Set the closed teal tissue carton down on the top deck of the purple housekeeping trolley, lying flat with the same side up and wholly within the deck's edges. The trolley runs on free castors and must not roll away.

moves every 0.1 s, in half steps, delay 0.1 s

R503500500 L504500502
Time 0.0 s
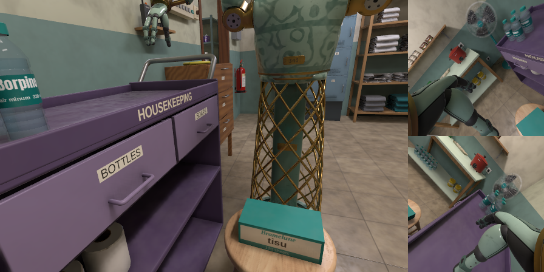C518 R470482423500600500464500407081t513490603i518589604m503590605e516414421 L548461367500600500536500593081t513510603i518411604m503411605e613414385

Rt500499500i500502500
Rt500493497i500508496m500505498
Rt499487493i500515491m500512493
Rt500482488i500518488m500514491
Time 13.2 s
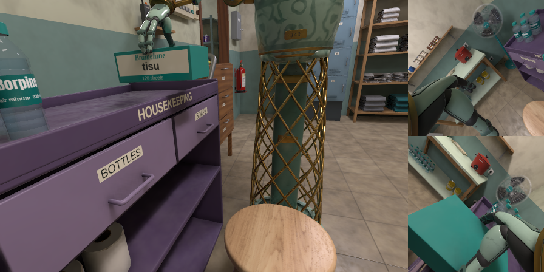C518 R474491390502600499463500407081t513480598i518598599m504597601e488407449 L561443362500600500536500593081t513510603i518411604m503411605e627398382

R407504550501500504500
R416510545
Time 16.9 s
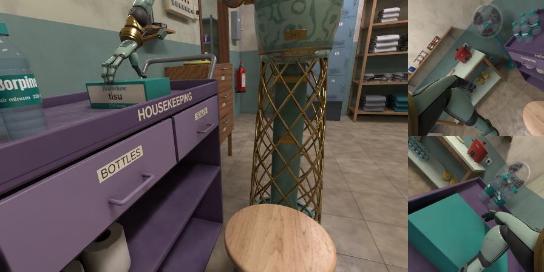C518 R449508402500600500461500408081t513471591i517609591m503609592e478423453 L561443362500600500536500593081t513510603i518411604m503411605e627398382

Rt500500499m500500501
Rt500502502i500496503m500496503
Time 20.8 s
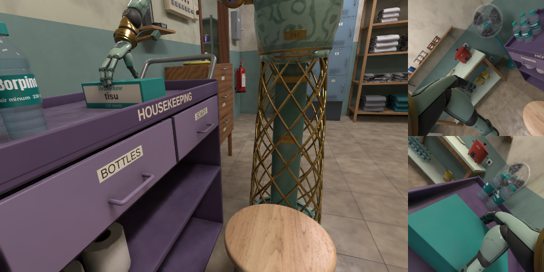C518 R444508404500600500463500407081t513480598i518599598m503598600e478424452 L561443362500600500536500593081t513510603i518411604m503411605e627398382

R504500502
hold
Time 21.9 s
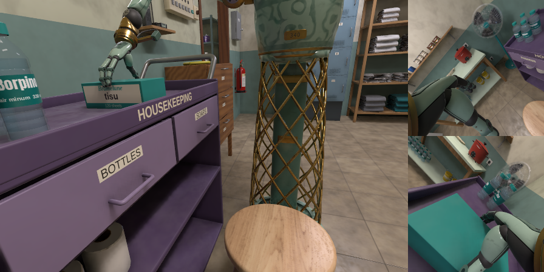C518 R444508404501600500463500407081t513476596i518603596m503602598e478425452 L561443362500600500536500593081t513510603i518411604m503411605e627398382

Rt500499499
R504498502t500496497i500505496m500506496
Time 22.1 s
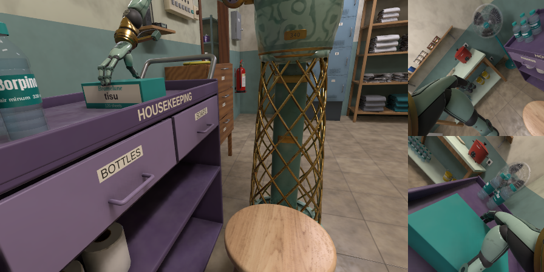C518 R445508404500600500463500407081t513474593i518605594m503605595e478425452 L561443362500600500536500593081t513510603i518411604m503411605e627398382

R504488502t500495496
R504474502
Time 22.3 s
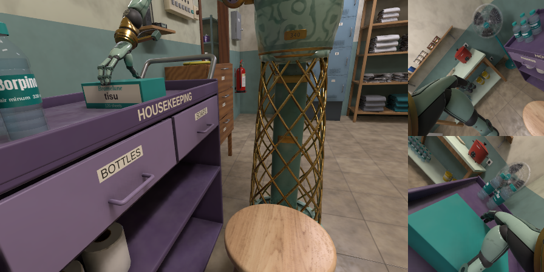C518 R445508404501600500463500407081t513472592i518607592m503608593e478425452 L561443362500600500536500593081t513510603i518411604m503411605e627398382

R504460502
R504448502
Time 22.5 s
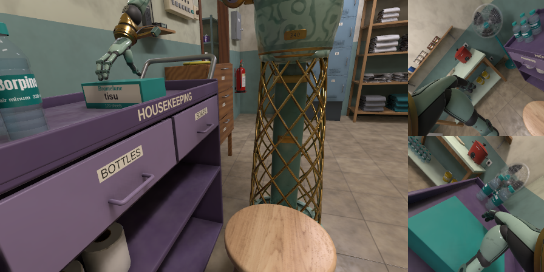C518 R445505404500600500463500407081t513469590i518609590m503611591e479422452 L561443362500600500536500593081t513510603i518411604m503411605e627398382

R504442502i500501500
R504440502
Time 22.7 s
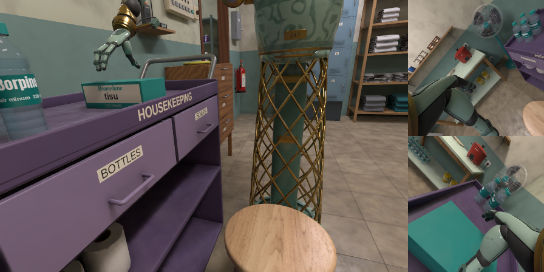C518 R445499404500600500463500407081t513469589i518609590m503611591e481418451 L561443362500600500536500593081t513510603i518411604m503411605e627398382

R503448500
R501460502e516476482
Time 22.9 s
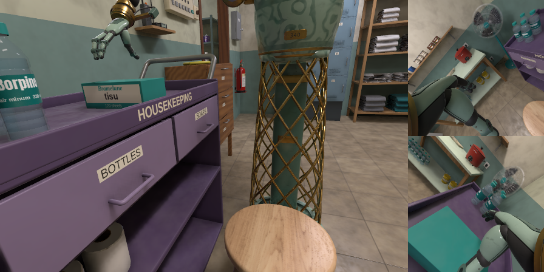C518 R445492404500600500463500407081t513469589i518610590m503611591e484413450 L562443362500600500536500593081t513510603i518411604m503411605e627398382

R502478503e509488485
hold
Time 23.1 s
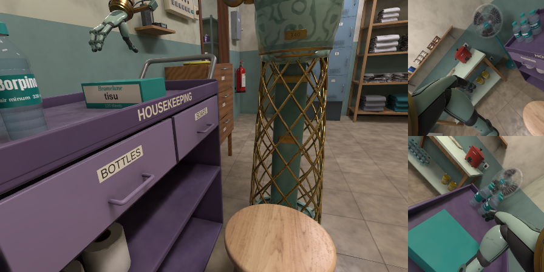C518 R445488404500600500463500407081t513469589i518610590m503611591e486410449 L561443362500600500536500593081t513510603i518411604m503411605e627398382

hold
hold
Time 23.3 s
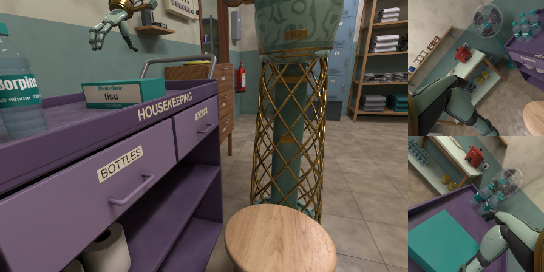C518 R445488404500600500463500407081t513469589i518610590m503611591e487409448 L561443362500600500536500593081t513510603i518411604m503411605e627398382

hold
hold
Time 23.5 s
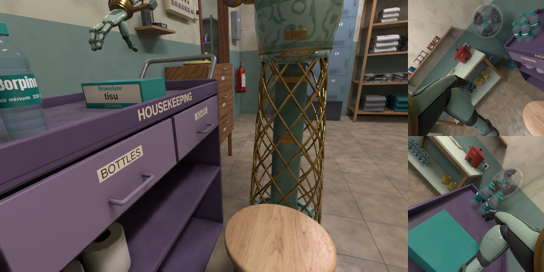C518 R445488404501600500463500407081t513469589i518610590m503611591e486409448 L561443362500600500536500593081t513510603i518411604m503411605e627398382

hold
R503498500
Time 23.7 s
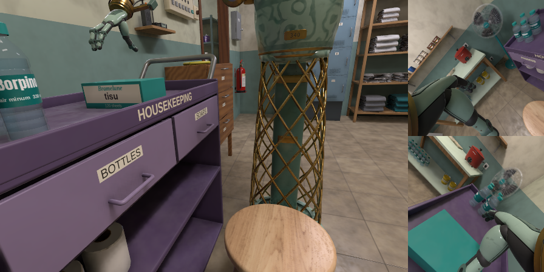C518 R445488404501600500463500407081t513469589i518610590m503611591e486409448 L561443362500600500536500593081t513510603i518411604m503411605e627398382

hold
hold
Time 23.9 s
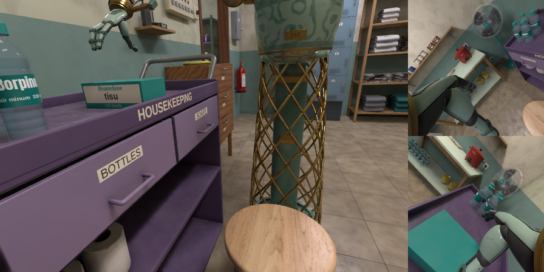C518 R445488404500600500463500407081t513469589i518610590m503611591e486409448 L561443362500600500536500593081t513510603i518411604m503411605e627398382

done
